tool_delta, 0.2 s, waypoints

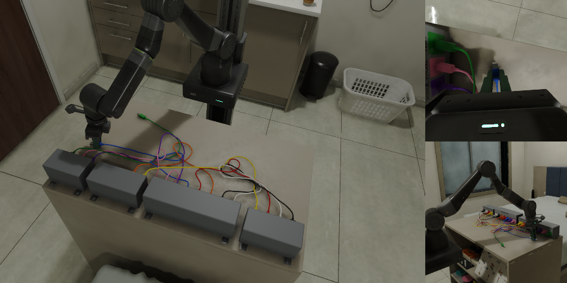R -368 866 759, -17 99 0, 2 0 100, 14. Base. Camera 1739, 5 74 67, 100 -7 0

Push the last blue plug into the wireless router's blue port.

R500496468503500482486 B500500500
